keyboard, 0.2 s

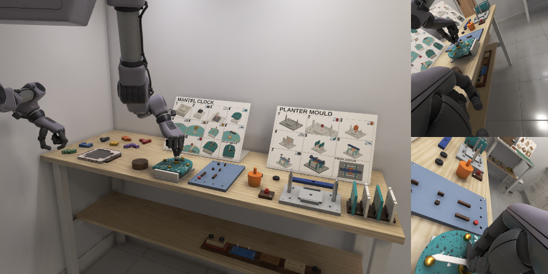R -115 420 1170, 0 100 0, 72 0 -69, 0, tips 15 41 125, 21 52 126, 5 52 126, -11 40 66, -27 38 59. L -595 396 1105, 6 99 -14, -99 4 -10, 14, tips 15 -26 109, 23 -67 110, 5 -43 74, -11 -40 66, -27 -38 59. Base. Camera 511, 1 28 96, 100 -2 0

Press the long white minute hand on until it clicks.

R> a1 f4 thumb 3 22 -10 index 0 -12 -5 middle 0 -9 -6 ring 0 0 -3 little 0 0 -2
